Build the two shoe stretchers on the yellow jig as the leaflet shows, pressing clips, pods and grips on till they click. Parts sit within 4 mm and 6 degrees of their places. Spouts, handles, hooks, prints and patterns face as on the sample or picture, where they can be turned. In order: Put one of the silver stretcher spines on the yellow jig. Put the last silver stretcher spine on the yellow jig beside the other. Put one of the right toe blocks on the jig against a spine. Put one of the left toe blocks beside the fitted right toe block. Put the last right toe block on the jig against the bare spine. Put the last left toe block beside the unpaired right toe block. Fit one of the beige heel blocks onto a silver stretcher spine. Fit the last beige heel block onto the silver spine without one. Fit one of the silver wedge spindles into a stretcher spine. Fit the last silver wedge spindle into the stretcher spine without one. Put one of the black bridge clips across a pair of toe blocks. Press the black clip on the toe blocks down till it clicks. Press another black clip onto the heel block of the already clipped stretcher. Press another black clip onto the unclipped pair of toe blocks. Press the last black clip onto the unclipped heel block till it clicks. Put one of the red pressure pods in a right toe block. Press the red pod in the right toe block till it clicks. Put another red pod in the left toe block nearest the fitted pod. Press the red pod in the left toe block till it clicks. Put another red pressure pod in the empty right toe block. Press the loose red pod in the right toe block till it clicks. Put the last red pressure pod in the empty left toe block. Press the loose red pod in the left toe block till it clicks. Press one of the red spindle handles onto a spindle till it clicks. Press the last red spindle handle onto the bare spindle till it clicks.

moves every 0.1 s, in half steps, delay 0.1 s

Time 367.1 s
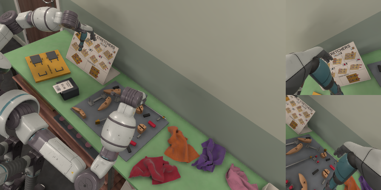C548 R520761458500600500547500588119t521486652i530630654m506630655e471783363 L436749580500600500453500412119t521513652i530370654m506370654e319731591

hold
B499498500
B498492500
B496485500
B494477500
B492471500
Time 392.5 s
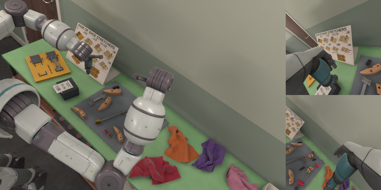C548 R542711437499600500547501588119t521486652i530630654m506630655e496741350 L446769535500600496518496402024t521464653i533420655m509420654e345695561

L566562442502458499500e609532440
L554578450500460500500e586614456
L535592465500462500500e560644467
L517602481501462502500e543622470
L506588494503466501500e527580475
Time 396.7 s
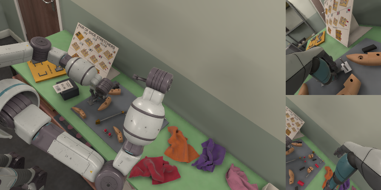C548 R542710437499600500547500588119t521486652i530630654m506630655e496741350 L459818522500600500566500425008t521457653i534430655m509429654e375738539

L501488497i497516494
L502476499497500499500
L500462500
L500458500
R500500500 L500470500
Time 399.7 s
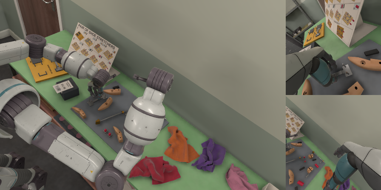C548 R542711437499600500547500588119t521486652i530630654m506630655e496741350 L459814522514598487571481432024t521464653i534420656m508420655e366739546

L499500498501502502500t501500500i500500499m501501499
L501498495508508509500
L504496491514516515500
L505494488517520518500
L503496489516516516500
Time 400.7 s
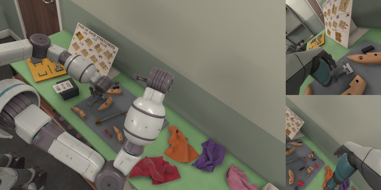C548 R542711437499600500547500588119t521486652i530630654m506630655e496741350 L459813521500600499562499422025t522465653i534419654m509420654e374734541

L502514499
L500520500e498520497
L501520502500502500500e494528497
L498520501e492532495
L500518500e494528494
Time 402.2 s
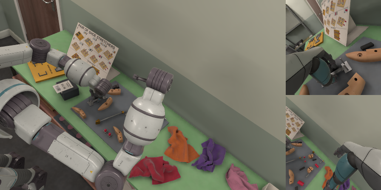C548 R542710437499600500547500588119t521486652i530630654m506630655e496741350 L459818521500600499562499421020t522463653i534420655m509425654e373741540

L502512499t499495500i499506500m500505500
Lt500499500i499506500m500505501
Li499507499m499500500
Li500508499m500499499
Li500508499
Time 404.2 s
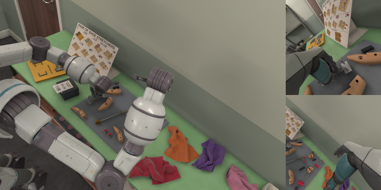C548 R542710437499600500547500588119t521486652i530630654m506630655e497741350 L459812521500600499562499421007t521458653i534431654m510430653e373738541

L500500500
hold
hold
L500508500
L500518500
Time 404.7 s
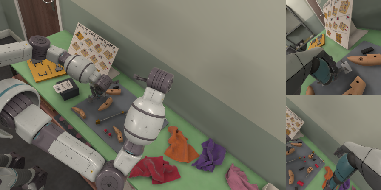C548 R542711437499600500547500588119t521486652i530630654m506630655e497741350 L459810521500600499562499421007t521458653i534431654m510430653e373737541

L499526498
L500526500
L500522500t504474490i498512495
L500516500
L499510498
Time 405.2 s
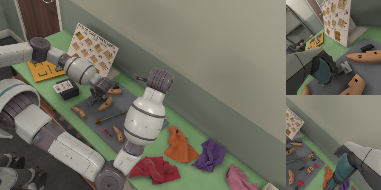C548 R542711437499600500547500588119t521486652i530630654m506630655e497741350 L459815521500600499562499421007t521458653i534431654m510430653e373739540

L498508501t503480493i498509497m498509496
Lt501493498i499503499m499503499
Lt500501500i499500500m501500500
Li499500500m501500500
Li500499500m500499500
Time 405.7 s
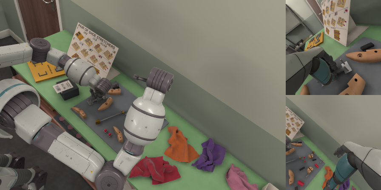C548 R542710437499600500547500588119t521486652i530630654m506630655e496741350 L459818521500600499562499421009t521459653i534430655m509429654e373740540

Lt500500499m500499499
Lt500502499i500497499m500497499
Lt500506500i500490500m500492500
Li500491500
Lt501503501
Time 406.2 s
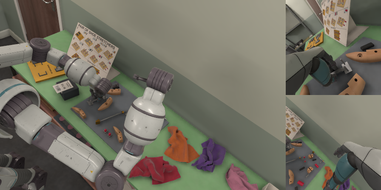C548 R542710437499600500547500588119t521486652i530630654m506630655e496741350 L459818521500600499562499421016t521462652i534426654m510425653e373740540

Lt501500501m499498501
L500506500
L500510500
L499512498t500499500
L499512498i499500500
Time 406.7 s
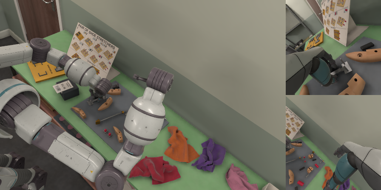C548 R542710437499600500547500588119t521486652i530630654m506630655e496741350 L459818521500600499562499421025t521465654i534420654m509420655e373740540

L500512500
Lt500499499
hold
hold
hold
L501506497503506505500
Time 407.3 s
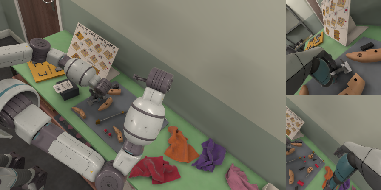C548 R542711437499600500547500588119t521486652i530630654m506630655e496741350 L459818521501600499562499421024t521464653i533420654m509420654e373740540

L501500497507510508500t500498500m500501500
L499502498t500494499i500502500m500503499
L498506501t500491498i500504499m500505498
Lt499502501i501500500m500499500
Li500498500
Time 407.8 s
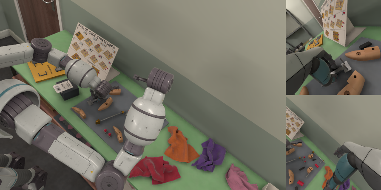C548 R542711437499600500547500588119t521486652i530630654m506630655e497741350 L459818521498600502558503419016t522459652i533422654m509424653e375739539

Lt499504502i500499501m500499502
Lt499499501i500504501m500504501
L500508500t499497500i500504500
Lt499496500i500506499m500506499
Lt499496500i500506499m500506499
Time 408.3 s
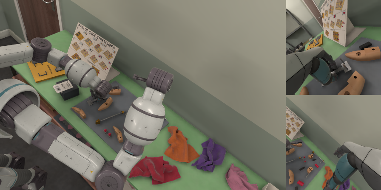C548 R542710437499600500547500588119t521486652i530630654m506630655e496741350 L459818521498600502558503419014t522459653i534424655m509425655e375739539

Li500505500m500502500
Lt499501500i500499500
Lt500493498i499501499m500503498
Lt501485495i499505498m500507497
Lt502479493i498509497m499510496
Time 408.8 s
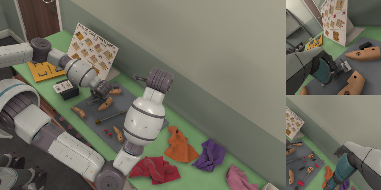C548 R542711437499600500547500588119t521486652i530630654m506630655e496741350 L459818521498600502558503419011t522458653i533427654m509428654e375739539

Lm499509496
Lt502480493i499509497m499509496
hold
hold
L498504504
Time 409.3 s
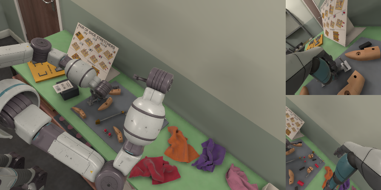C548 R542710437499600500547500588119t521486652i530630654m506630655e496741350 L459818521498600502558503419008t522457653i534428654m509429654e375739539

L498500504
L499494503
L499488503
L500478500
L500472500
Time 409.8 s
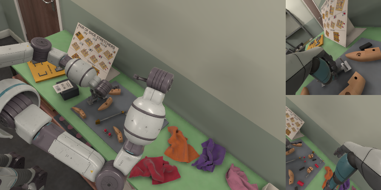C548 R542711437499600500547500588119t521486652i530630654m506630655e497741350 L459817521497600502558503419008t522456653i534428654m509428654e375739539

L500468500
L500468500
L500478500
hold
hold
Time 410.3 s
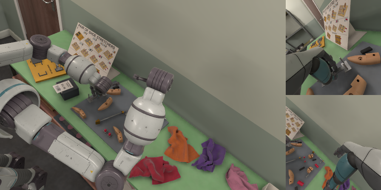C548 R542710437499600500547500588119t521486652i530630654m506630655e496741350 L459810521497600502558503419008t522456653i534428654m509428654e374735540

L500486500500502500500e502482503
L498472501500504500500e502468508
L495452503500510500500
L483444507500518500500
L460442523500526500500
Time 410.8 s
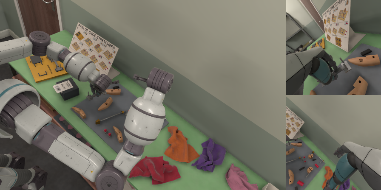C548 R542711437499600500547500588119t521486652i530630654m506630655e497741350 L458804522497600503554504416008t522456653i534428654m509428654e374730542

L435452539500532500500e427430562
L413468549498536501500e411394566
L401476556498538501500e399382565
L396486557498540501500e383410562
L394492556497540499500e369446557
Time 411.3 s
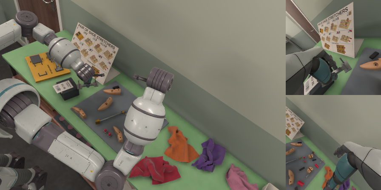C548 R542710437499600500547500588119t521486652i530630654m506630655e496741350 L439794533499600504527504404008t522456653i534428654m509428654e356708556

L397492558497540499500
L398492560498538501500e347478544
L396500557498538501500e342490535
L396500557500540500500
L397498558500540500500
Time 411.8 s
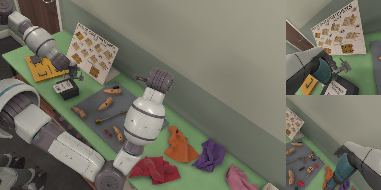C548 R542711437499600500547500588119t521486652i530630654m506630655e496741350 L413794547500600503492502400008t522456653i534428654m509428654e320699569

L396498557500540500500
L396500557497538499500
L396502557497538499500e325486476
L397504558499538498500t501481494i498509497e331490463
L396504557499540498500e336490451
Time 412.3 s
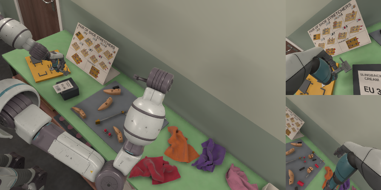C548 R542711437499600500547500588119t521486652i530630654m506630655e496741350 L387794561500600502458502409008t522456653i534428654m509428654e277695568

L396506557499540498500e342504440
L398508556497540499500e341530431
L399512557497538499500e348552425
L397520558500538500500e371552423
L406534553500538500500e403540434
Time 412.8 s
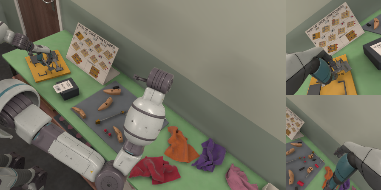C548 R542711437499600500547500588119t521486652i530630654m506630655e496741350 L362797575501600500429501430008t522456653i533428654m509428654e237699553

L423542546500536500500e434530451
L451558527498530501500e471524478
L478560513500524500500e500512500
L496550505500514500500
L498540501500506500500
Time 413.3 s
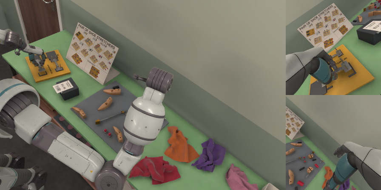C548 R542710437499600500547500588119t521486652i530630654m506630655e496741350 L348809583502600500413501451008t522456653i533428654m509428654e223706543

L500518500500502500500
L499506498
hold
hold
hold
L503502501498498504500
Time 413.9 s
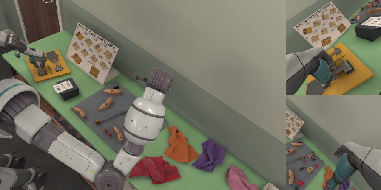C548 R542710437499600500547500588119t521486652i530630654m506630655e496741350 L348813583502600500412501452008t522456653i533428654m509428654e225708545

L505504501495498508500
L505504501
L503506501
L500506500
L500506500
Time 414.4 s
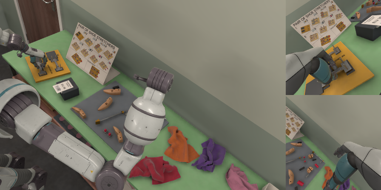C548 R542711437499600500547500588119t521486652i530630654m506630655e497741350 L348814583498600498413497452008t522456653i533428654m509428654e227707546

L500506500
L500506500
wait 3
L500502500
L500500500
L500496500
L500492500
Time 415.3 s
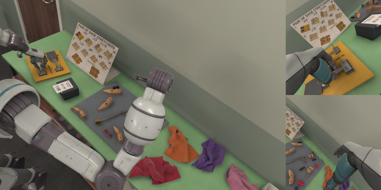C548 R542711437499600500547500588119t521486652i530630654m506630655e496741350 L348815583498600498413497452008t522457653i533428654m509429654e227708547

L500490500
L500490500
hold
hold
hold
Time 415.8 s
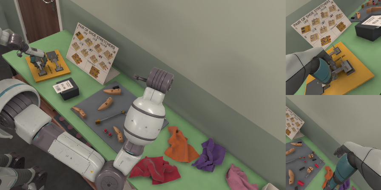C548 R542710437499600500547500588119t521486652i530630654m506630655e497741350 L348813583498600498413497452007t522456653i533428654m509429654e227707546

L500500500497500506500
L500500500494500513500
L503500501494500510500
L501504502
L499508498
